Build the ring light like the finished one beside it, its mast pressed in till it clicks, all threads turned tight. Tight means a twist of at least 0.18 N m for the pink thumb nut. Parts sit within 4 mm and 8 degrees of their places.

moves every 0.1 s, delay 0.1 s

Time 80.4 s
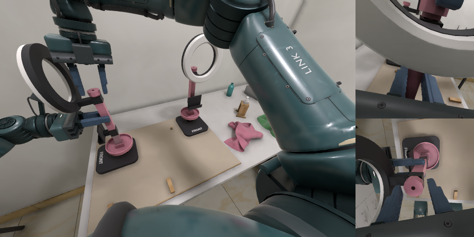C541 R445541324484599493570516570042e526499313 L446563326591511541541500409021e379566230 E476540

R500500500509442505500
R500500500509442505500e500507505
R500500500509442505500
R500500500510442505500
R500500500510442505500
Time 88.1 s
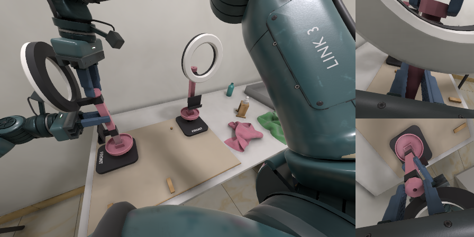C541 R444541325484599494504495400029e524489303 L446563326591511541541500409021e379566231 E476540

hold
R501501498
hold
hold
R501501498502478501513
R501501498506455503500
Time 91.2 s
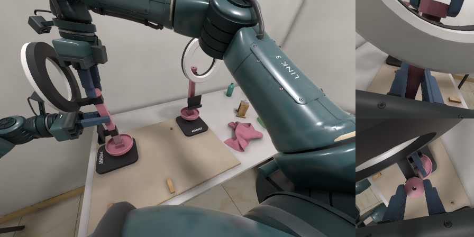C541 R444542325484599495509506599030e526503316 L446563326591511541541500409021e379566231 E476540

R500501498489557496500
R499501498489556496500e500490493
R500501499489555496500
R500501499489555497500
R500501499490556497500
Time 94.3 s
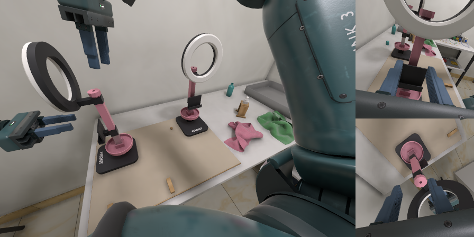C541 R458521330483598493502493400044e533484302 L417561314590510542543498410039e376568216 E476540

R511492504 L466503483e500503493
L475502488501501501500e499499497
L487501494e499498500
hold
hold
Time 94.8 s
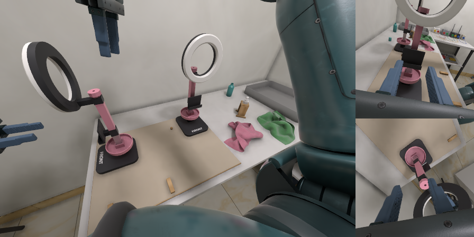C541 R462518332484598493502493400044e535483302 L403562307591511541541500409039e376568214 E476540

hold
hold
hold
hold
hold
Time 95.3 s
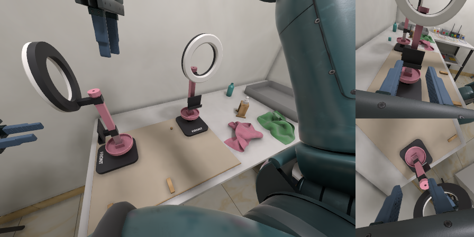C541 R462518332484598493502493400044e535483302 L404562307591511541541500409039e376568214 E476540

hold
hold
hold
hold
hold
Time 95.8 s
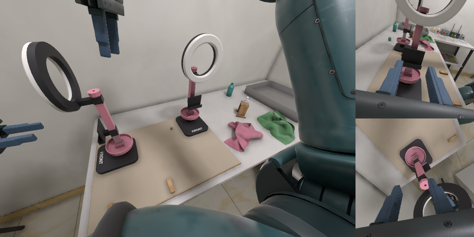C541 R462518332484598493502493400044e535483302 L404562307591511541541500409039e376568214 E476540

done
